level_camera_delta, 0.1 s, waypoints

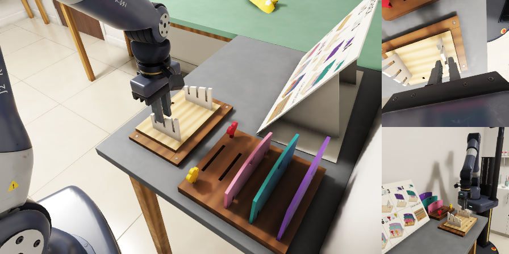R -92 429 489, 0 100 0, -61 0 -79, 17. Camera 516, -4 70 72, 100 6 0

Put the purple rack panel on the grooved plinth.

R512449490500518500500
